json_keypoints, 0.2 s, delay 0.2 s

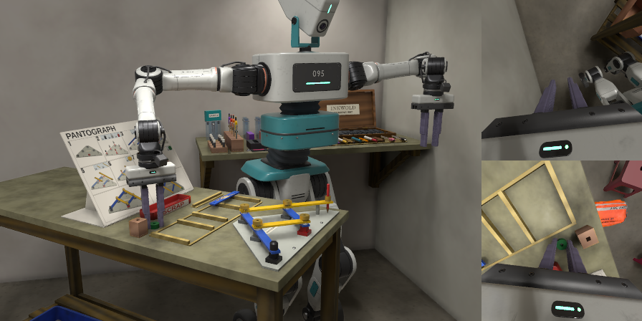R 232 -621 15, 0 0 -100, -5 -100 0, 25. L 351 328 168, 0 0 -100, -32 -95 0, 31. Base. Camera 1338 -897 435, -87 44 -22, 45 89 -2
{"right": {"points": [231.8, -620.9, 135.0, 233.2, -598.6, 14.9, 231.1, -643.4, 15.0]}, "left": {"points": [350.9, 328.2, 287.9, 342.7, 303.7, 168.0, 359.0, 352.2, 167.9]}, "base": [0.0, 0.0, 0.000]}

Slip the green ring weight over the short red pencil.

{"right": {"points": [232.1, -620.4, 161.8, 232.9, -610.4, 41.8, 232.0, -630.7, 41.8]}}
